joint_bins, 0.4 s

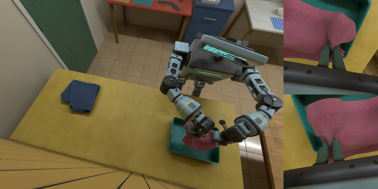R joints 128 12 -97 65 102 -91 52, 601 -67 215, 1 1 -100, 0 100 1, 12. L joints 130 13 -101 64 106 -89 50, 606 82 215, 0 -2 -100, 0 100 -2, 10. Torso joints 410. Base. Camera 869 -375 1126, -46 -8 -88, -23 97 3

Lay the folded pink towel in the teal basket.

119 129 126 129 122 135 129 14 119 126 127 123 122 135 123 13 128 128 128 128
